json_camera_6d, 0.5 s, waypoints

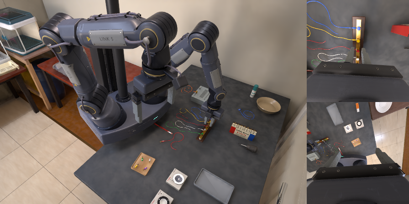R 6 18 570, -1 74 67, -77 43 -48, 110. L 308 116 1111, 0 74 67, 78 42 -46, 22. Base. Camera 882, 1 -74 -67
{"right": {"position": [0.006, 0.018, 0.570], "rotation": [0.643, 0.520, -0.562, -0.765, 0.428, -0.481], "gripper": 0.110}, "left": {"position": [0.308, 0.116, 1.111], "rotation": [0.628, -0.521, 0.578, 0.778, 0.423, -0.464], "gripper": 0.022}, "base": [0.000, 0.000, 0.000]}

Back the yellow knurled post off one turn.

{"right": {"position": [0.006, 0.018, 0.570], "rotation": [0.644, 0.520, -0.562, -0.765, 0.426, -0.482], "gripper": 0.110}, "left": {"position": [0.315, 0.110, 1.118], "rotation": [0.961, 0.191, -0.200, -0.276, 0.645, -0.713], "gripper": 0.022}, "base": [0.000, 0.000, 0.000]}
